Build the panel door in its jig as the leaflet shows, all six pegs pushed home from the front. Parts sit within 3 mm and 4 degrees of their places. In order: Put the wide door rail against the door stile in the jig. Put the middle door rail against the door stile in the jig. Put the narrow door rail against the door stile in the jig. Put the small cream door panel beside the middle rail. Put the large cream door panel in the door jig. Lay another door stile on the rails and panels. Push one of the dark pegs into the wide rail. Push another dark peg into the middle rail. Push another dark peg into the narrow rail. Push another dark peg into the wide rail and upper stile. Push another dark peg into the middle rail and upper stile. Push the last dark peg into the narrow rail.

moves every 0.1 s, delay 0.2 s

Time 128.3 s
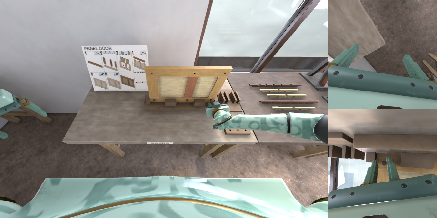C555 R575640355514553583404527499022e614566279 L372591297501600501429501429108e358541226 E500555

R506498482482498498503e509478499
R507496482482497497500
R508495483482497497500
R508495485482498498500
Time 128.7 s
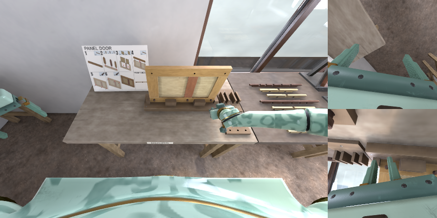C555 R578639347514573567405529489025e618557278 L372591297501600501429501429108e358541226 E500555

R509494486481498498500
R510493487481498497500
R510492487482498497504
R510493488482498498500e499483505
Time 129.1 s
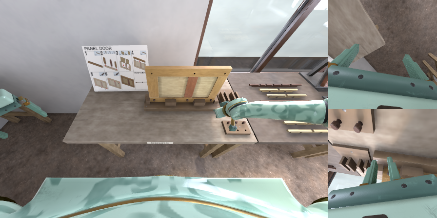C555 R581637340515588545406527478025e620549278 L372591297500600501429501429108e358541226 E500555

R511493489482498498500e497484507
R511493490482498497500
R510494491482497497500
R510495492482497498500
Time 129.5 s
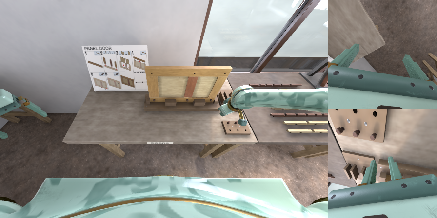C555 R586634334517597518408522466029e619542280 L372591297500600501429501429108e358541226 E500555

R510495492482498498503
R509497492482498497500
R508500492482498497500
R508502493482498498500
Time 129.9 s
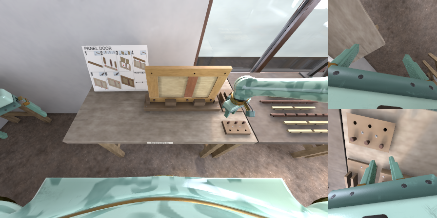C555 R590632331520598492411515458032e615540285 L372591297500600501429501429108e358541226 E500555

R507503493482498498500
R506505493483498497500
R505507494484498497500
R504507495487498498500
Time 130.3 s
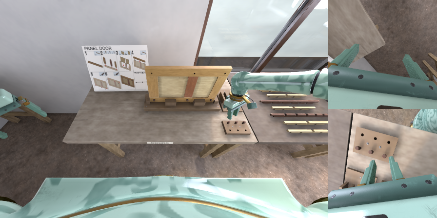C555 R594634328523591467412505452032e608542292 L372591297500600501429501429108e358541226 E500555

R502505496491499499500
hold
hold
hold
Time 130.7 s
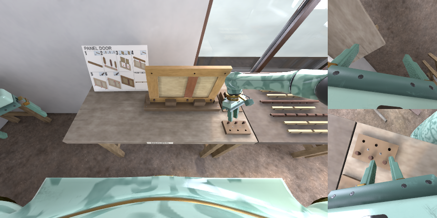C555 R594636326525587457413501451032e602546296 L372591297500600501429501429108e358541226 E500555

hold
R500508499
R499516498
R499519499
R500517500
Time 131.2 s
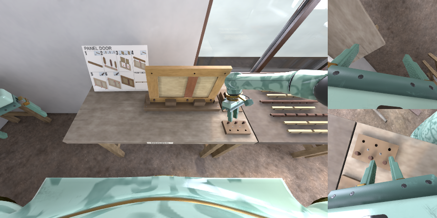C555 R594639326525587457413501451032e601549296 L372591297501600501429501429108e358541226 E500555

R500511500
R499506499500500500468
R500503499
hold
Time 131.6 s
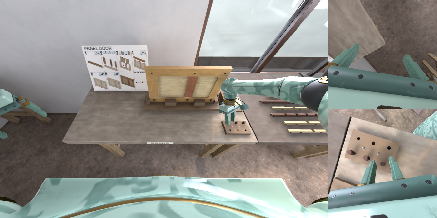C555 R594645326525587457413501451032e599552297 L372591297500600501429501429108e358541226 E500555

hold
hold
hold
R500488500
R499476500501501501500
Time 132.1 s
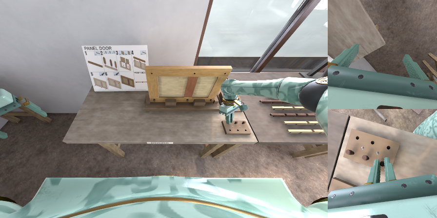C555 R594645326525587457413501451012e599553297 L372591297501600501429501429108e358541226 E500555

R492471502505503503500
R485473503510506506500
R479477504512507507500
R474479506513508508500
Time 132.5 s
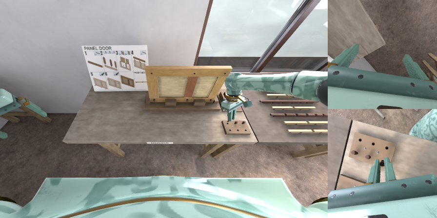C555 R589633327518592466410501456012e606544293 L372591297501600501429501429108e358541226 E500555

R469480507513508508500
R466480507513508508500
R462480507514508509500
R460480507514507509500
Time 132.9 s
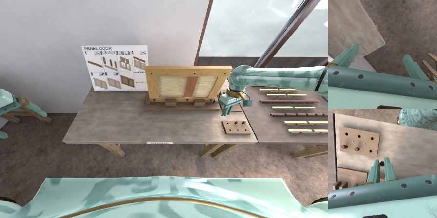C555 R577625330505598482406499466012e612538289 L372591297501600501429501429108e358541226 E500555

R457480507513508508500
R455480508513508508500
R454481509514507509500e493492506
R453481509514507509500
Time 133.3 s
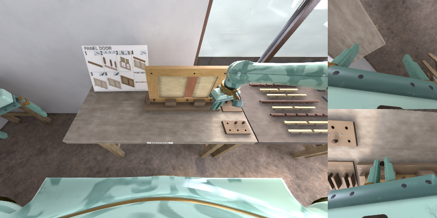C555 R558616334492600503403493477012e612535288 L372591297500600501429501429108e358541226 E500555

R452481509514508508500
R452481509514508508500
R452481510514508509500
R452481510514508509500
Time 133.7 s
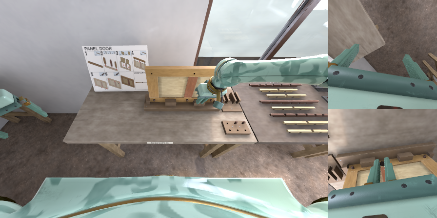C555 R537608339482595526402485486012e607533293 L372591297500600501429501429108e358541226 E500555

R453482510514508508500
R455483510514507508500
R456484510514507509500
R458484510514508509500
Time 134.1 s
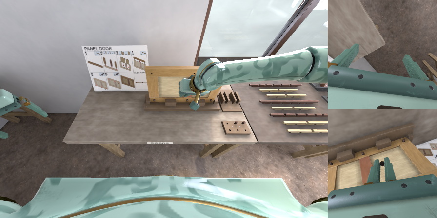C555 R513599344474583550404474494012e596533301 L372591297500600501429501429108e358541226 E500555

R462484510514508508500
R464485510515508508500e468509513
R467486510515508508500
R471486510514508508500
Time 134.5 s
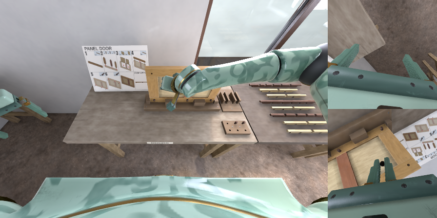C555 R498593348472569567407464498012e583537307 L372591297500600501429501429108e358541226 E500555

R476488509513508508500
R480489508513507508500e478522503
R486491506511506506500e485521501
R492494504507504504500e490518499
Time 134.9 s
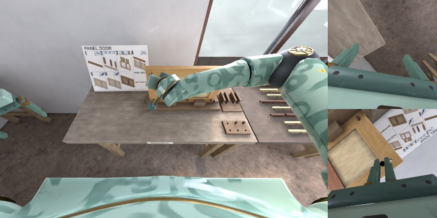C555 R486588352474550583412453501012e571545310 L372591297500600501429501429108e358541226 E500555

R496497502504502502500
hold
hold
hold
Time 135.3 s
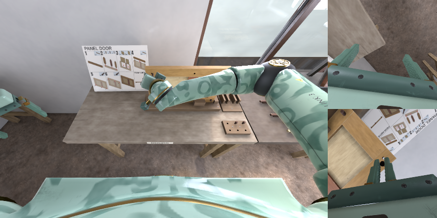C555 R484586354476543587414450501012e568550310 L372591297501600501429501429108e358541226 E500555

R497506505e498509499
R494511511e495518497
R495508511e496516497
R497503510e498509498
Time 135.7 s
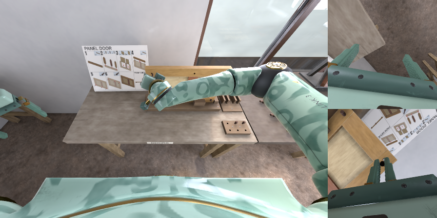C555 R483589356476543587413450501012e567554309 L372591297500600501429501429108e358541226 E500555

R499501511e500506499
R501500512e500504499
R501499514499500500500
R500499514
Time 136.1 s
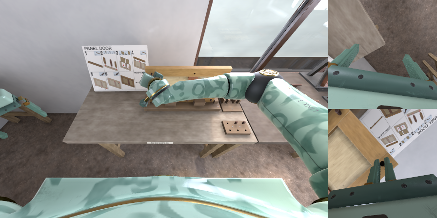C555 R482590361476543587413450501012e566557308 L372591297501600501429501429108e358541226 E500555

R500499512498500500500
R501499510497500500500
R501499510497500500500
R500499509497500500500
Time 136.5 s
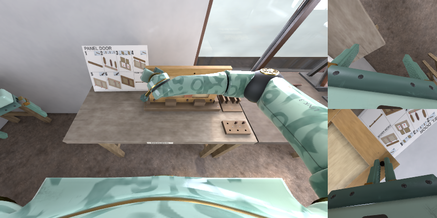C555 R482590367476546585413450502012e566555309 L372591297501600501429501429108e358541226 E500555

R500499505
R500499503
hold
hold
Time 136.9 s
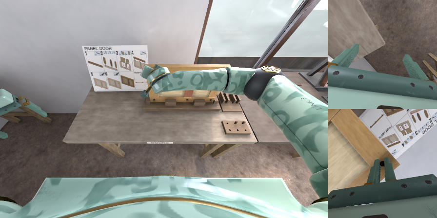C555 R482590369476549584413450504012e565554309 L372591297500600501429501429108e358541226 E500555

R500499500
R500499498502500500500
R500500496503500500500
R501501494504500500500
R501500494
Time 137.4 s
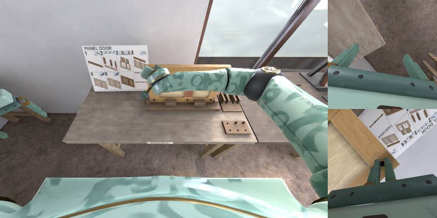C555 R482590368476546585413450502012e565555309 L372591297501600501429501429108e358541226 E500555

R500500495502500500500
R500500497
R500500498501500500510
hold
